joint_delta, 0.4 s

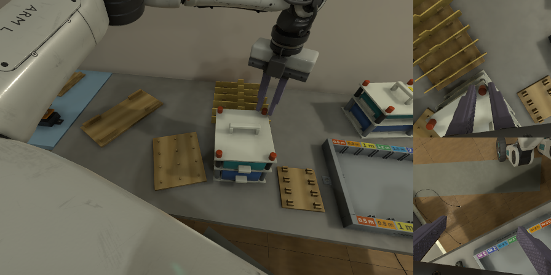R joints 139 88 -116 116 -78 109 -132, 330 -425 218, 0 0 -100, 30 95 0, 128. L joints 105 13 -110 67 -70 82 48, 555 81 135, 0 0 -100, -3 -100 0, 23. Torso joints 333. Base. Head 29 52. Camera 136 36 495, 54 30 -78, 48 -88 0

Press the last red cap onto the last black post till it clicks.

L507501504500504507500500 B500500500
